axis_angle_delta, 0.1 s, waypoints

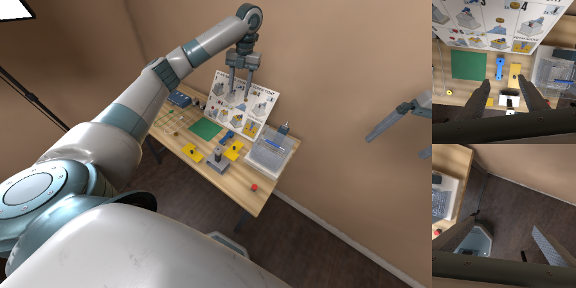R 648 -336 315, 0 0 -100, 0 -100 0, 128. L 704 229 311, 0 0 -100, 6 -100 0, 62. Base. Head 28 51. Camera 124 35 678, 55 30 -78, 47 -88 0

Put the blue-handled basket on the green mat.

right position: 0.0 0.0 0.0; rotation: -0.15 -0.99 0.02 0.1
left position: -1.4 -3.7 -1.7; rotation: 0.01 0.00 1.00 12.5; gripper: 3.6
base: 0.0 -0.1 0.0
head: -0.3 -0.2
